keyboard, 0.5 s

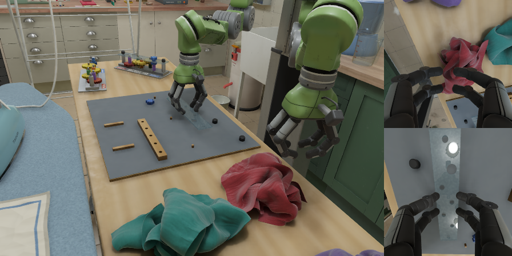R 3 415 865, 0 100 0, -90 0 -44, 31, tips 18 -23 146, 18 24 146, -18 24 146, -18 -26 147. L 229 330 493, 0 100 0, -100 0 -9, 17, tips 18 16 131, 18 -16 131, -18 -16 130, -18 16 130. Base. Camera 454, 2 49 87, 100 -4 0

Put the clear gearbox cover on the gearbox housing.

R> a64 r27 w49 q27 x15
